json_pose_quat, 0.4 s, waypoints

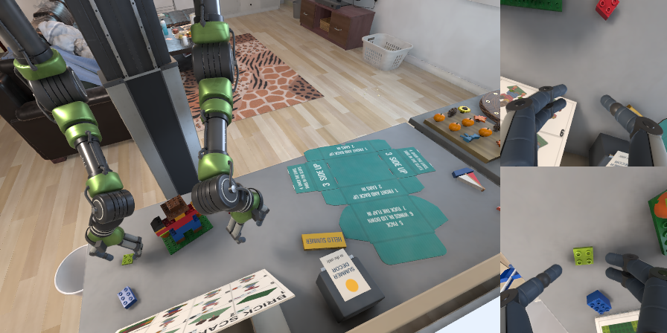R 291 -301 33, 10 -4 -99, 40 91 0, 60, tips 0 -39 137, 12 38 138, -12 38 139. L 482 51 122, 0 0 -100, -8 100 0, 49, tips 0 34 145, 12 -32 147, -12 -33 147. Base. Camera 783 -97 735, -60 33 -73, 54 84 -6
{"right": {"position": [0.291, -0.301, 0.033], "rotation": [0.051, 0.206, 0.977, -0.009], "gripper": 0.060, "thumb": [0.000, -0.039, 0.137], "index": [0.012, 0.038, 0.138], "middle": [-0.012, 0.038, 0.139]}, "left": {"position": [0.482, 0.051, 0.122], "rotation": [0.000, 0.038, -0.999, 0.002], "gripper": 0.049, "thumb": [0.000, 0.034, 0.145], "index": [0.012, -0.032, 0.147], "middle": [-0.012, -0.033, 0.147]}, "base": [0.000, 0.000, 0.000]}

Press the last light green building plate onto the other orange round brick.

{"right": {"position": [0.291, -0.301, 0.025], "gripper": 0.050, "thumb": [0.000, -0.034, 0.130], "index": [0.012, 0.033, 0.131], "middle": [-0.012, 0.033, 0.132]}, "left": {"gripper": 0.050, "thumb": [0.000, 0.033, 0.145], "index": [0.012, -0.033, 0.147], "middle": [-0.012, -0.033, 0.146]}}
